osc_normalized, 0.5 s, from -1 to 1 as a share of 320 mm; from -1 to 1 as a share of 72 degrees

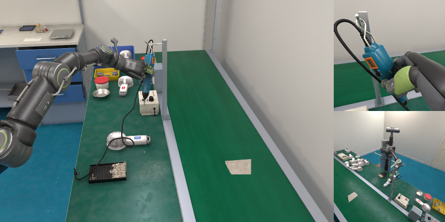R 734 -234 284, 70 -5 -71, 0 -100 7, 29, tips 19 37 111, 25 84 113, 9 81 114, -11 31 82, -26 45 52. Camera -324 -798 856, 77 33 -55, 40 -92 0

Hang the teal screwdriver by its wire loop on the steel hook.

[0.114, -0.003, -0.028, 0.032, -0.206, -0.035, 0.66, 0.000, 0.000, 0.000, 0.000, 0.000, 0.000, 0.000, 0.000, 0.000, 0.000, 0.000, 0.000, 0.000, 0.000, 0.000]
